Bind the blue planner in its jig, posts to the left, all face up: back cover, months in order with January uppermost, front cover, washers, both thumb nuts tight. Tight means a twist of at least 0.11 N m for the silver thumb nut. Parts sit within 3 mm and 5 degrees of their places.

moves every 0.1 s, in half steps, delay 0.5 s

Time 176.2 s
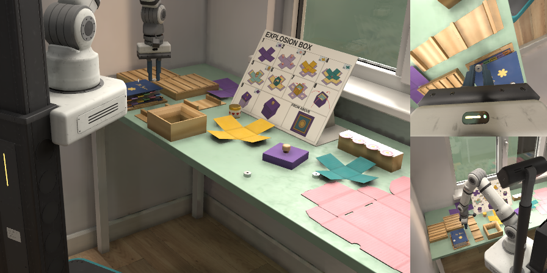C524 R453663744500600500404500473016e435526702

R485498523
hold
hold
hold
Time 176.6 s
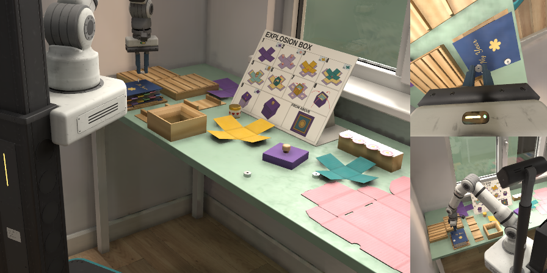C524 R442663762500600500404500471016e428532709

R502510499
R503520500
R503528500
R503530500
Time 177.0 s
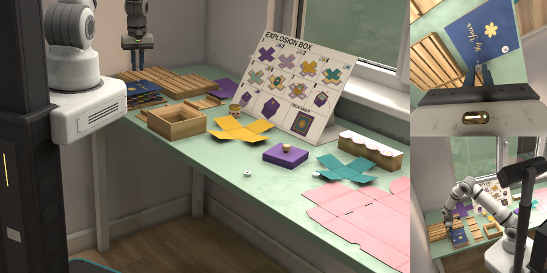C524 R439663767500600500404500471016e427533710

R502526499
R500518500
R499514498
R499512498
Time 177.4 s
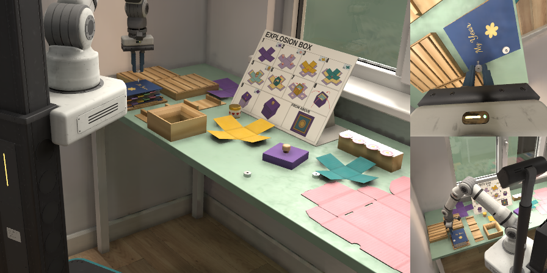C524 R440666767500600500404500471016e427535711

R500506500
hold
hold
hold
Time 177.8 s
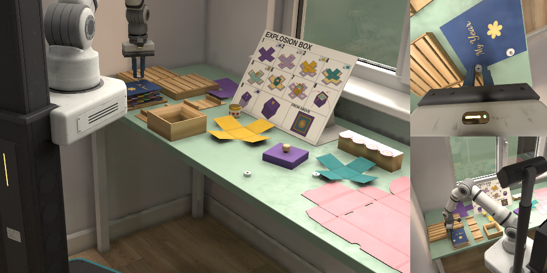C524 R440671767500600500404500471016e428538713

R500504500
R500508500
R500510500
R500510500
